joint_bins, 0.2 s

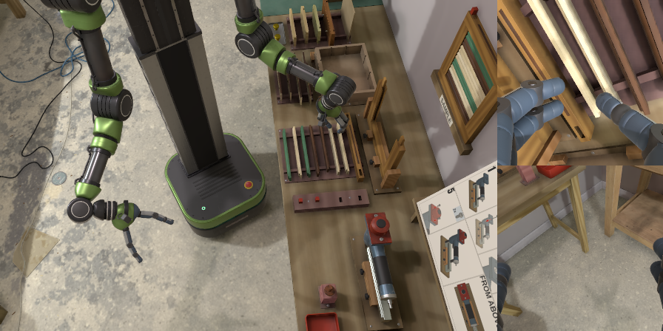R joints 43 6 74 62 -106 7, 516 -348 186, 74 37 -56, 41 -91 -6, 126, tips 0 -75 146, 12 74 147, -12 74 147. L joints 27 2 84 -3 -109 4, 411 415 106, 20 22 -95, -84 -47 -28, 29, tips 0 23 146, 12 -22 147, -12 -22 147. Torso joints 841. Base. Camera 1074 -216 1395, -46 18 -87, 48 88 -7

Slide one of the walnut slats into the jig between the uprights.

128 128 128 128 128 128 255 128 128 128 128 128 128 128 128 128 126 131 119 155 132 174 59 128 128 128 128 128 128 128 128 128 128 128 128 128
